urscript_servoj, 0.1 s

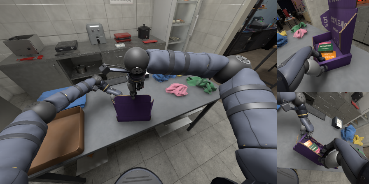R joints 99 21 -82 112 77 -97 89, 448 -2 1083, -21 -1 -98, 98 1 -21, 0, tips 17 39 124, 24 51 125, 5 51 124, -10 40 60, -21 39 55. L joints 71 28 -82 56 127 -79 -61, 547 105 891, -41 -14 -90, -6 99 -12, 3, tips 16 -37 124, 22 -55 126, 9 -55 125, -10 -40 59, -21 -40 53. Torso joints 702. Base. Camera 132 -5 1417, 71 -5 -70, -7 -100 0
servoj([1.7283, 0.3656, -1.4341, 1.9634, 1.3393, -1.7004, 1.5547]) # right
rq_move(255) # right
set_thumb([0.017, 0.039, 0.124]) # right
set_index([0.024, 0.051, 0.125]) # right
set_middle([0.005, 0.051, 0.124]) # right
set_ring([-0.010, 0.040, 0.060]) # right
set_little([-0.021, 0.039, 0.055]) # right
servoj([1.2388, 0.4841, -1.4264, 0.9744, 2.2179, -1.3847, -1.0697]) # left
rq_move(246) # left
set_thumb([0.016, -0.037, 0.124]) # left
set_index([0.022, -0.055, 0.126]) # left
set_middle([0.009, -0.055, 0.125]) # left
set_ring([-0.010, -0.040, 0.059]) # left
set_little([-0.021, -0.040, 0.053]) # left
set_torso([0.702])
set_base([0.000, 0.000, 0.0000])

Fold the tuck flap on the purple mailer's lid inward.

servoj([1.7283, 0.3657, -1.4335, 1.9616, 1.3410, -1.7002, 1.5533]) # right
set_thumb([0.018, 0.069, 0.108]) # right
set_index([0.019, 0.037, 0.118]) # right
set_middle([0.005, 0.037, 0.116]) # right
set_ring([-0.010, 0.040, 0.058]) # right
set_little([-0.021, 0.039, 0.053]) # right
servoj([1.2387, 0.4834, -1.4260, 0.9735, 2.2182, -1.3843, -1.0700]) # left
rq_move(255) # left
set_thumb([0.019, -0.071, 0.108]) # left
set_index([0.020, -0.035, 0.117]) # left
set_middle([0.005, -0.040, 0.116]) # left
set_ring([-0.010, -0.041, 0.057]) # left
set_little([-0.021, -0.041, 0.051]) # left
set_base([0.000, 0.000, -0.0004])
